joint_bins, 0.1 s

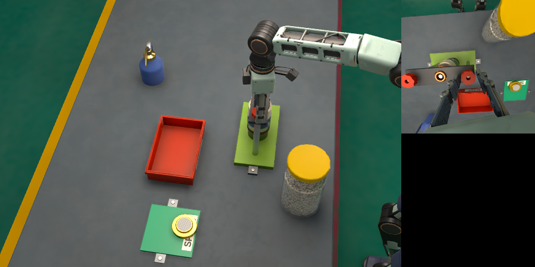R joints -21 39 -32 68 20 78 152, 614 29 243, -1 0 -100, -33 94 0, 46. Torso joints 439. Camera 444 967 1416, 21 -56 -80, -95 -30 -4

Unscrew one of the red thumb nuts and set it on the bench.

128 128 128 128 128 128 127 12 128
